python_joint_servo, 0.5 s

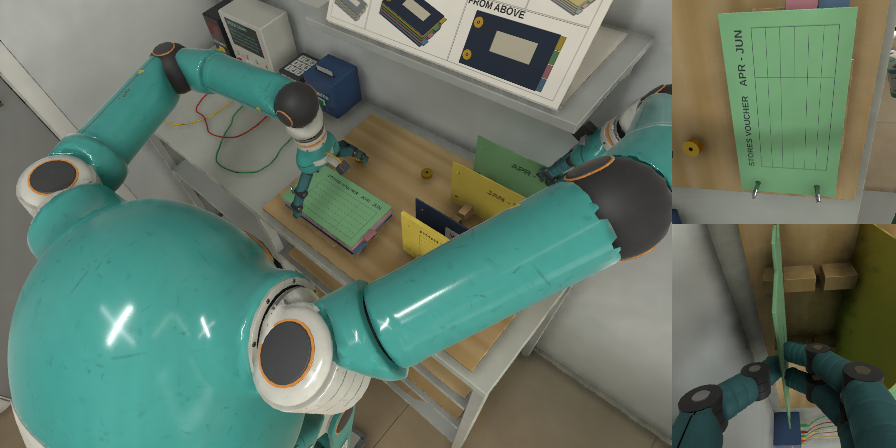R joints -49 142 40 60 -12 64 -5, 578 -392 131, 14 47 -87, -96 27 -1, 0, tips 0 -7 144, 12 6 145, -12 6 146. L joints 108 40 -72 115 -97 91 -100, 411 -4 109, 11 -1 -99, -94 32 -11, 126, tips 0 92 135, 12 -90 136, -12 -90 136. Torso joints 398. Base. Camera -37 -397 786, 44 40 -81, 49 -86 -16
right.servo_j([-0.856, 2.471, 0.696, 1.046, -0.206, 1.124, -0.087])
right.gripper.move(0.000)
right.move_thumb(0.000, -0.007, 0.144)
right.move_index(0.012, 0.006, 0.145)
right.move_middle(-0.012, 0.006, 0.146)
left.servo_j([1.887, 0.691, -1.256, 2.004, -1.690, 1.595, -1.748])
left.gripper.move(0.126)
left.move_thumb(0.000, 0.092, 0.135)
left.move_index(0.012, -0.090, 0.136)
left.move_middle(-0.012, -0.090, 0.136)
torso.move(0.398)
base.move(0.000, 0.000, 0.000)

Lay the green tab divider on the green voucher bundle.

right.servo_j([-0.760, 2.426, 0.666, 0.983, -0.239, 1.261, -0.073])
right.move_thumb(0.000, 0.021, 0.126)
right.move_index(0.012, -0.016, 0.134)
right.move_middle(-0.012, -0.017, 0.133)
left.servo_j([1.981, 0.669, -1.201, 2.158, -1.763, 1.610, -1.628])
left.move_middle(-0.012, -0.091, 0.135)
